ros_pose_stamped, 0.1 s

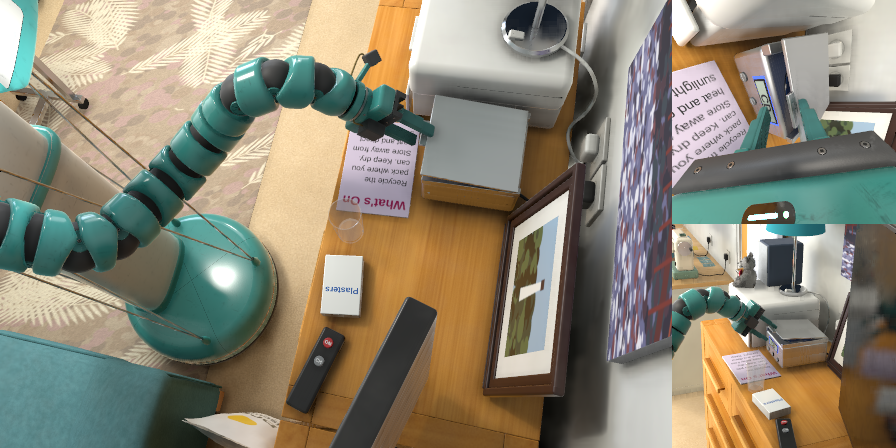R 782 166 1183, 78 2 -62, 62 2 78, 40. Camera 871 -331 2122, -20 30 -93, 97 22 -13
pose: {position: {x: 0.7817, y: 0.1663, z: 1.1826}, orientation: {x: 0.629, y: 0.644, z: 0.310, w: 0.305}}
gripper: {position: 0.0404}

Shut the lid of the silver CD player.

pose: {position: {x: 0.7792, y: 0.1667, z: 1.1673}, orientation: {x: 0.637, y: 0.641, z: 0.304, w: 0.301}}
